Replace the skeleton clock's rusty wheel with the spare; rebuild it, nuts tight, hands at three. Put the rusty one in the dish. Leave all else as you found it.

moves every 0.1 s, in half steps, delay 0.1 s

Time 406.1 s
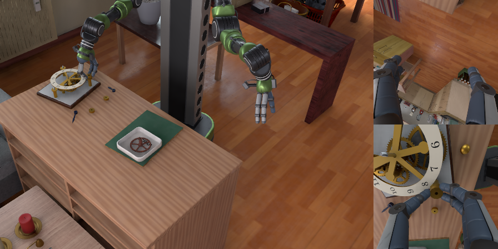C542 R398798663500600500559500581017t500482645i512516646m488517646e442741758 L589755550515588454549533580126t500575645i512426647m488426647e553718643

R499498504500618500500t500516493i500491497m500488495
R499498506500630502500i500492497
R499496506500634502500
R499496506500636502500
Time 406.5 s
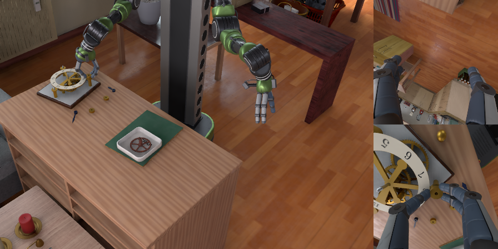C542 R398798664501600500594499534016t500482645i512515645m488516646e440741753 L589755550515588454549533580126t500575645i512426647m488426647e553718644

R501496504501634502500
R501496504502632500500t500513495i500493497m500489496
R501496504502596500500t500505498i500497499m500495498
R499496504502546500500t500499500i500501500m500501500
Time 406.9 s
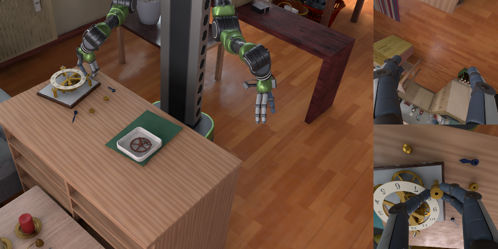C542 R398798664500600499589499454016t500483644i512515645m488517646e437740740 L589755550515588454549533580126t500575645i512426647m488426647e553718644

R499498504502476500500t500498500i500501500m500502500
R500498502500420500500t500497500i500503500m500502500
R500498502500384500500t500496500i500503500m500503500
R498498501498370500500i500503500m500503500
